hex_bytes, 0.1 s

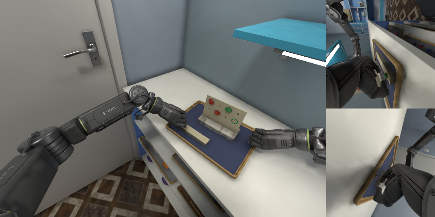R 331 416 325, -14 52 84, -94 19 -27, 6, tips 14 26 91, 15 53 92, 6 36 62, -9 34 55, -18 33 50. L 75 418 404, 64 63 45, -60 5 80, 14, tips 14 -21 91, 14 -57 91, 5 -37 62, -8 -34 55, -18 -33 50. Base. Camera 449, 0 66 75, 100 0 0

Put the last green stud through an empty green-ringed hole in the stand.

823802811812809805EAA800800800800800800800800800800800800800800800818801812800800800D1A800800800800800800800800800800800800800800800800800800
